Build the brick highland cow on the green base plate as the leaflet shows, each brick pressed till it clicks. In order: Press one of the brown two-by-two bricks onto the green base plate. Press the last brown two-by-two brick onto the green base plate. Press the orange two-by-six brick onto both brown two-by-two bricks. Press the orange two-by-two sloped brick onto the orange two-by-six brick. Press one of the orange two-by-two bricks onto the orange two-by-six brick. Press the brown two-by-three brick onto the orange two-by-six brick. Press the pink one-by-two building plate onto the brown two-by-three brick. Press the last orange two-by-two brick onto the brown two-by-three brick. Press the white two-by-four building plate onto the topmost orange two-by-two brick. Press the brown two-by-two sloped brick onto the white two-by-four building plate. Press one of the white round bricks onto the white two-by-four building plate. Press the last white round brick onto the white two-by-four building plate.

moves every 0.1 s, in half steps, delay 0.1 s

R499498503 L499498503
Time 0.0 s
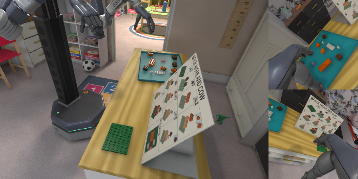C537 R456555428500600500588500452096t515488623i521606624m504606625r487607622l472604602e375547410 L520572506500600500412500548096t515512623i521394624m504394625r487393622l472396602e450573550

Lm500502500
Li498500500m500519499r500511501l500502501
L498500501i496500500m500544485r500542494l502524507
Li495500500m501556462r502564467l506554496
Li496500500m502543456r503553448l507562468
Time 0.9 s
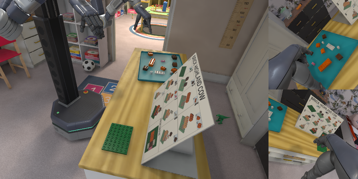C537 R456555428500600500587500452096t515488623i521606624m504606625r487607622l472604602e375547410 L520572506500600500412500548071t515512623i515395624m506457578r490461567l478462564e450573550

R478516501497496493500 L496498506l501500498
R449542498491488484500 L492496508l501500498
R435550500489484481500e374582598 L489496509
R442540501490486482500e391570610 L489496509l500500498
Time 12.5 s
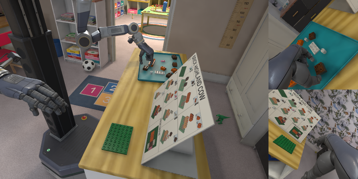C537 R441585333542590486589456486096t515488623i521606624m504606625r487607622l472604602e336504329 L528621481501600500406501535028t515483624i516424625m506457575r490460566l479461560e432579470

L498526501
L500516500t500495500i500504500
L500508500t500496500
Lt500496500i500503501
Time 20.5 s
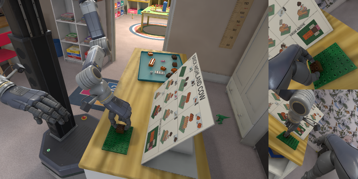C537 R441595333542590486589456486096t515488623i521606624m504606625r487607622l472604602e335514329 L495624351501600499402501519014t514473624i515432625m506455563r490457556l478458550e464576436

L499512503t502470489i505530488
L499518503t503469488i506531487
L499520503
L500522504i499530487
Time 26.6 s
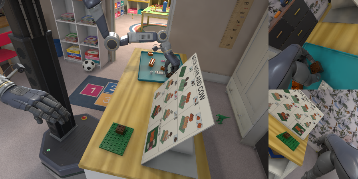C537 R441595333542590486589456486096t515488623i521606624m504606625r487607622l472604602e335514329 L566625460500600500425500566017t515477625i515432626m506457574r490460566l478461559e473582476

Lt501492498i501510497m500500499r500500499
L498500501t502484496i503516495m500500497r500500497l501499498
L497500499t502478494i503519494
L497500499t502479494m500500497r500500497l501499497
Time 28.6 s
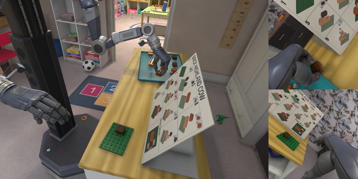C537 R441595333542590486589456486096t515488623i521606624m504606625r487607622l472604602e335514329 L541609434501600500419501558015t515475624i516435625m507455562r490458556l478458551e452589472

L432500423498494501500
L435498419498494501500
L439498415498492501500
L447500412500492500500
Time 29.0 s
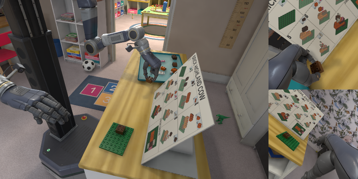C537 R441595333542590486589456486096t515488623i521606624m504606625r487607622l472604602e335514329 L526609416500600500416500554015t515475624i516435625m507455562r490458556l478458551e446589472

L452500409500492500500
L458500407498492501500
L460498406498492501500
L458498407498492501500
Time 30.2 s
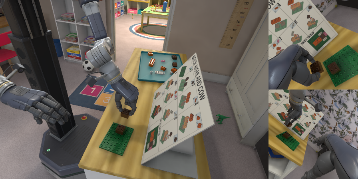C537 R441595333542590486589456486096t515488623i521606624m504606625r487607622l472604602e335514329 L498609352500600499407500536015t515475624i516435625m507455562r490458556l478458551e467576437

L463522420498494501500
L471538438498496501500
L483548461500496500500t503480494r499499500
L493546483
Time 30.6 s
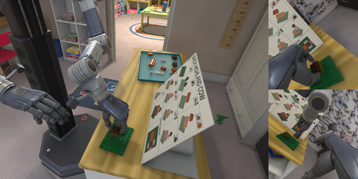C537 R441595333542590486589456486096t515488623i521606624m504606625r487607622l472604602e335514329 L490615336501600499405501532015t515475624i516435625m507455562r490458556l478458551e464568424

L497532497498500501500
L499514503
hold
hold
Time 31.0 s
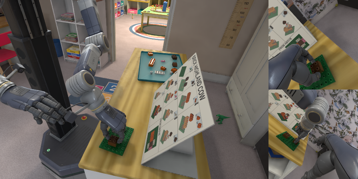C537 R441595333542590486589456486096t515488623i521606624m504606625r487607622l472604602e335514329 L490621334500600499405501532015t516475624i516434625m507455562r489457556l478458551e463567423

hold
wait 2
L502498504
hold
L500498504
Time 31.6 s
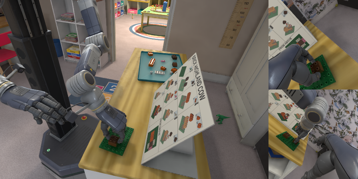C537 R441595333542590486589456486096t515488623i521606624m504606625r487607622l472604602e335514329 L490621334500600499405501532015t516475624i516434625m507455562r489457556l478458551e463567423

hold
hold
L500504504504502498500
L498512505506504498500
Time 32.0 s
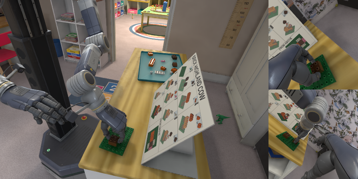C537 R441595333542590486589456486096t515488623i521606624m504606625r487607622l472604602e335514329 L490622335501600500405501532015t516475624i516434625m507455562r489457556l478458551e463567423

L497510503
L499506503
L499504503
L499502503
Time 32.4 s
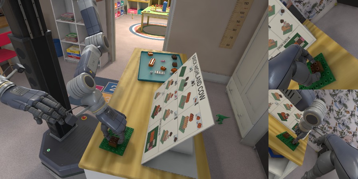C537 R441595333542590486589456486096t515488623i521606624m504606625r487607622l472604602e335514329 L490624335501600501406501533015t516475624i516434625m507455562r489457556l478458551e463567423

L499502503
hold
hold
L499506503t502476493i503523492m500500501
L499512503t503469489i505530487
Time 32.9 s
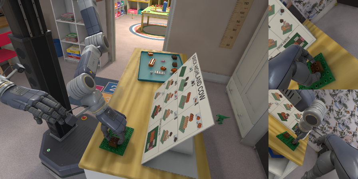C537 R441595333542590486589456486096t515488623i521606624m504606625r487607622l472604602e335514329 L490624335501600501406501533015t516475624i516435625m507455562r489457556l478458551e463567423

L500516504t503468489i505531487
L500520504
L500522504t504468488
L500528504
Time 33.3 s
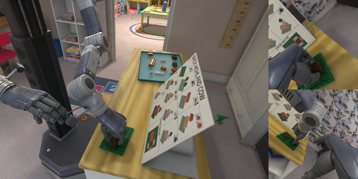C537 R441594333542590486589456486096t515488623i521606624m504606625r487607622l472604602e335514329 L490625335502600501406501533015t515475624i515435625m507455563r489457556l478458551e462567422

Lt503468488i506531486
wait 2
L499530507
L499534507
hold
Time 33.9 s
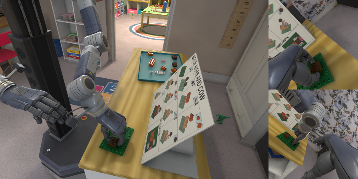C537 R441594333542590486589456486096t515488623i521606624m504606625r487607622l472604602e335514329 L490625334502600500406502533015t514475623i515435625m507455563r489457556l478458551e462566422

L499534509
hold
hold
L499522507t502483496i503516495
L499512507t500499500i500500501
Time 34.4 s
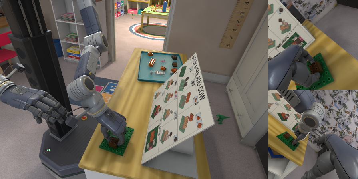C537 R441594333542590486589456486096t515488623i521606624m504606625r487607622l472604602e335514329 L490625335502600500406501533015t514475623i515435625m507455563r489457556l478458551e462567422

L499506507t500502500i500499500
L499502507t500503500i500498500
L501500506t500504500i500497499
Lt500507500i500492500m500501503r500501502l500501501
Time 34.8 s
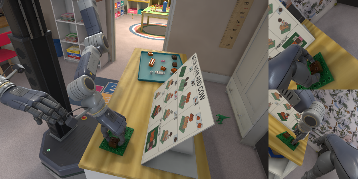C537 R441595333542590486589456486096t515488623i521606624m504606625r487607622l472604602e335514329 L490625335501600501406501533019t514478624i515432625m507455563r489457556l478458551e462567423

Lt500505500i500491500m500501506r500502504l501503503
Lr500501503l501502505
L499494503t500500501i500498500m500500506r500501506l501501503
L499474503t501499501m500500505l501500502
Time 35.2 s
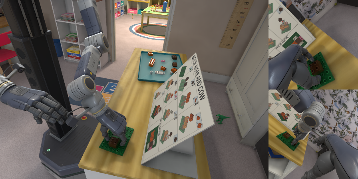C537 R441595333542590486589456486096t515488623i521606624m504606625r487607622l472604602e335514329 L490625335501600501406501533028t514483624i515423625m507456569r490459560l478461555e462567423

L501454508m500500505r500501505l500500502
L507440527
L514440553l500500502
L521458580r500500501l501500502
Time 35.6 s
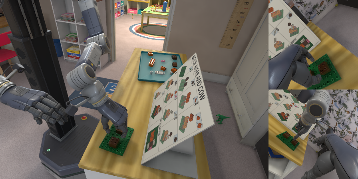C537 R441595333542590486589456486096t515488623i521606624m504606625r487607622l472604602e335514329 L492613341501600501406501533027t515482625i515424625m507456574r490460565l478461557e465571428

L529478598
L532492606500498500500l501500502
L531500607
L531502607l500500501
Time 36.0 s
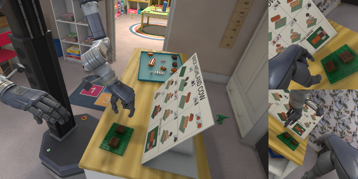C537 R441595333542590486589456486096t515488623i521606624m504606625r487607622l472604602e335514329 L498611363501600501405501533027t515482625i515424625m507456574r490460566l479461559e464582447

L531500607
L530500605
L532502604
L532502606
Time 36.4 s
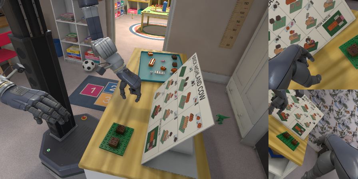C537 R441595333542590486589456486096t515488623i521606624m504606625r487607622l472604602e335514329 L505611386501600501405501533027t515482625i515424625m507456574r490460566l478461560e455588464

L531500607500498500500
L530500605
L532500604
L532500604
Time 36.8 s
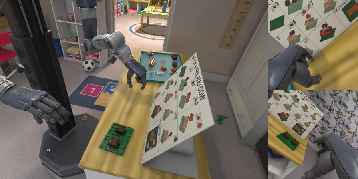C537 R441595333542590486589456486096t515488623i521606624m504606625r487607622l472604602e335514329 L512611409501600500405501532027t515482625i515424625m507456574r490460566l478461560e441589474

L530500605
L530500605
L531500607500498500500
L532500606
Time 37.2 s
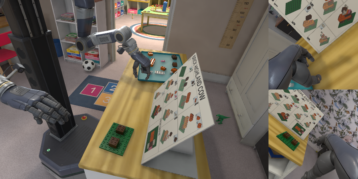C537 R441595333542590486589456486096t515488623i521606624m504606625r487607622l472604602e335514329 L519611432501600500405501531027t515482625i515424625m507456574r490460566l478461560e431588476

L532500604
L530502605
L530502605
L530500605
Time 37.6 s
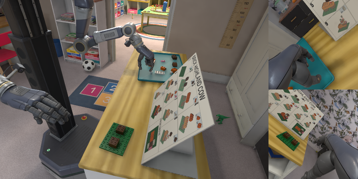C537 R441595333542590486589456486096t515488623i521606624m504606625r487607622l472604602e335514329 L526611455501600500405501531027t515482625i515424625m507456574r490460566l478461560e431589473

L532498606
L532500606500498500500
L530502605
L530502605
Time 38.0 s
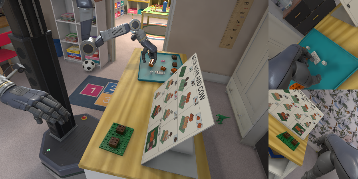C537 R441595333542590486589456486096t515488623i521606624m504606625r487607622l472604602e335514329 L534611478501600499405501530027t515482625i515424625m507456574r490460566l478461560e441589470

L529500603
L528504595
L524510581e548494521
L516520558
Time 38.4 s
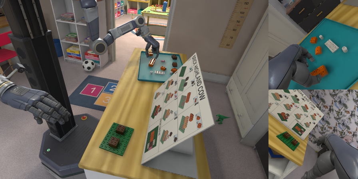C537 R441595333542590486589456486096t515488623i521606624m504606625r487607622l472604602e335514329 L540613499501600499405501530027t515482625i515424625m507456574r490460566l478461560e455588473

L509524535
L503516516
L498504505499498498500
L498500501
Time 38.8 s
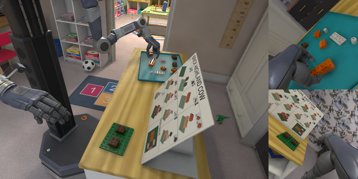C537 R441595333542590486589456486096t515488623i521606624m504606625r487607622l472604602e335514329 L541616504501600499405501530027t515482625i515424625m507456574r490460566l478461560e457588475

hold
hold
L498512501501500502500
L501526502
L501532502503500501500
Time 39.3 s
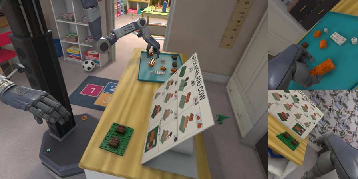C537 R441595333542590486589456486096t515488623i521606624m504606625r487607622l472604602e335514329 L541618504500600499404500529027t515482625i515424625m507456574r490460566l478461560e456588474

L498532501t500496500i500504500
L498526501t500495500
L498516501t500495500i500504500
L499508503t500495500i500504500
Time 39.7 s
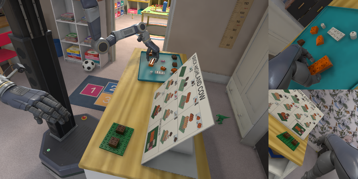C537 R441595333542590486589456486096t515488623i521606624m504606625r487607622l472604602e335514329 L542624504500600500404500529021t515478625i515427625m507456574r490460566l478461560e455588474

Lt500496500i500504500
Lt500496500i500504500
L498498501t500495500i500504500
L498494501t500494499i501505499
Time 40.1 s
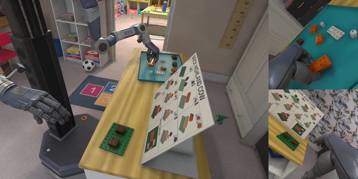C537 R441595333542590486589456486096t515488623i521606624m504606625r487607622l472604602e335514329 L542625504500600501404500529016t515475625i515430625m507456574r490460566l478461560e455588474

L498480501t501486496i502514496m500500497r500500498l501499498
L497460499t502478492i504523492r500500497
L494444485t502477492m500500497l501500497
L488436468t502476492i503523493m500500497r500500497l501500497
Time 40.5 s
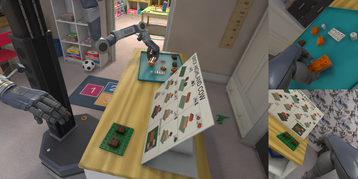C537 R441595333542590486589456486096t515488623i521606624m504606625r487607622l472604602e335514329 L541619503500600501404500529014t515473624i516432625m507456572r490460564l479460558e455588474

L480448439m500500497r500500497
L472466414m500500497l500500498
L466484401i503523492m500500497r500500497l500500498
L467494399498502501500
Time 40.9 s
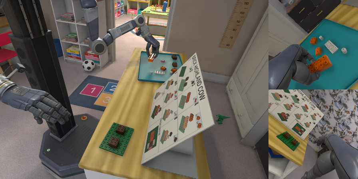C537 R441595333542590486589456486096t515488623i521606624m504606625r487607622l472604602e335514329 L537609488500600501404500529013t515473624i516432625m507456568r490460561l479460555e446589471

L468500401m500500497r500499497l500499498
L468500401
L467500399t503477492m500500497r500499498l500499498
L467498399
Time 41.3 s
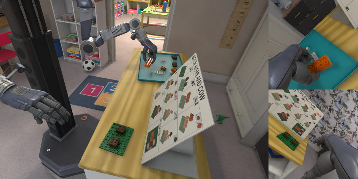C537 R441595333542590486589456486096t515488623i521606624m504606625r487607622l472604602e335514329 L530609465500600501405500530013t515473624i516432625m507456565r490459558l478459553e435589472

L468498401
L470498400500502500500m500499499r500499499l500499499
L468500401
L468500401
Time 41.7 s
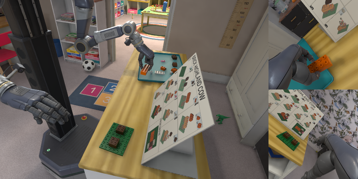C537 R441595333542590486589456486096t515488623i521606624m504606625r487607622l472604602e335514329 L523609442500600501405500531014t515472624i516432625m507456563r490459557l478459551e432589475

L468500401r500498499
L468498401
L468498401498502501500
L468500401
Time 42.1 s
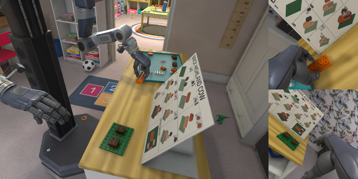C537 R441595333542590486589456486096t515488623i521606624m504606625r487607622l472604602e335514329 L516609420500600501405500531014t516472624i516432625m507455563r490457556l478458551e439589475

L468498401
L468498401
L467498399
L468498401
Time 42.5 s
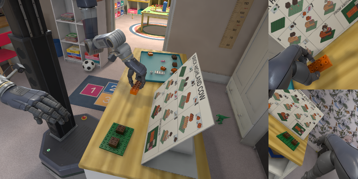C537 R441595333542590486589456486096t515488623i521606624m504606625r487607622l472604602e335514329 L509609397500600501405499532014t516472624i516432625m507455563r490457556l478458551e452589467

L468498401
L468498401
L468498401498502501500
L468498401
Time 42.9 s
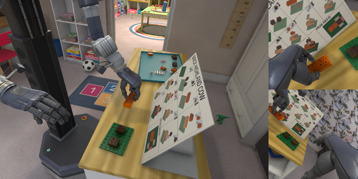C537 R441595333542590486589456486096t515488623i521606624m504606625r487607622l472604602e335514329 L502609374500600501405500532014t516472624i516432625m507455563r490457556l478458551e462584452

L469498402t504477492
L470502404
L472512414
L475520428
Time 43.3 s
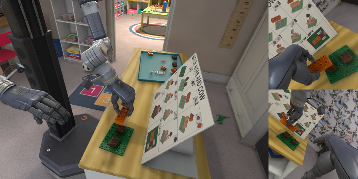C537 R441595333542590486589456486096t515488623i521606624m504606625r487607622l472604602e335514329 L495610352500600501405499532014t517472624i516432625m507455563r490457556l478458551e466575435

L485530454
L493534479
L498522496
L499506503
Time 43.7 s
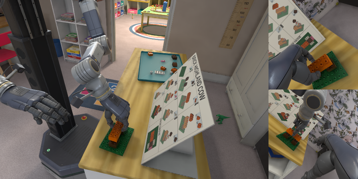C537 R441595333542590486589456486096t515488623i521606624m504606625r487607622l472604602e335514329 L492616342499600501405499532014t517472624i516432625m507455563r490457556l478458551e464572430

Le506496499
L499498503
hold
L499500503499502498500t501477493
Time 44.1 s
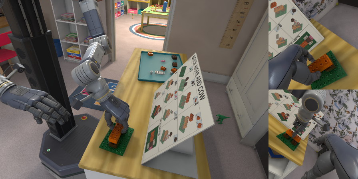C537 R441595333542590486589456486096t515488623i521606624m504606625r487607622l472604602e335514329 L492617342500600501405500533014t517472624i516432625m507455563r490457556l478458551e465572430

L500504504503504497500
L500510504504506494500
L499508503
L500506504
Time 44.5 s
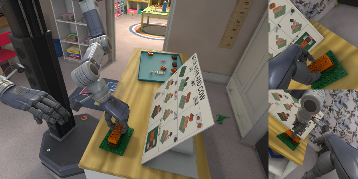C537 R441595333542590486589456486096t515488623i521606624m504606625r487607622l472604602e335514329 L492618343503600502407502536014t517473624i516432625m507455563r490457556l478458551e465572431

L501504502
L501504502
L499502503
hold
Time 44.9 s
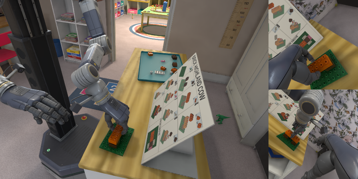C537 R441595333542590486589456486096t515488623i521606624m504606625r487607622l472604602e335514329 L492619343503600502407502536014t517473624i516432625m507455563r490457556l478458551e465572431

hold
L499498503
L499496503
hold
L499498503501498502500
L499502503
L499504503500498500500
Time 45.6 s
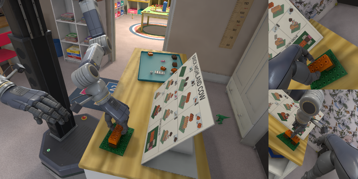C537 R441595333542590486589456486096t515488623i521606624m504606625r487607622l472604602e335514329 L492619343502600503406501535014t517473624i516432625m507455563r490457556l478458551e465572430

hold
L499502503
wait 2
L499508503t503471489i504529489
L499514503t503469488i504530488
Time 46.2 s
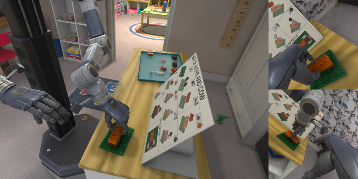C537 R441595333542590486589456486096t515488623i521606624m504606625r487607622l472604602e335514329 L492619343502600503406501534014t516473624i516432625m507455563r490457556l478458551e465572430

L497518503
L498524505i496531486
L499528509t507470488i503531487
L499530509
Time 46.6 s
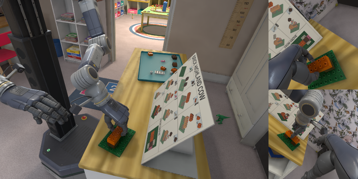C537 R441595333542590486589456486096t515488623i521606624m504606625r487607622l472604602e335514329 L492620342503600502406502535013t513472624i517433625m507455563r490457556l478458551e465572430

L499528509t505469488i503530488
hold
hold
L501518513t503484496i502516496
L501510513t501500500i499500500
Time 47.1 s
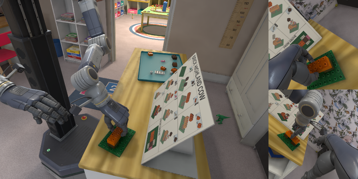C537 R441595333542590486589456486096t515488623i521606624m504606625r487607622l472604602e335514329 L492621341503600501406502535013t512472623i515433625m507455563r490457556l478458551e465572430

L500506511t500502500i500499500
L499502509t500503500i500498500
Lt500503500i500497500
L498500505t501508500i500493500m500501503r500501502l500501501
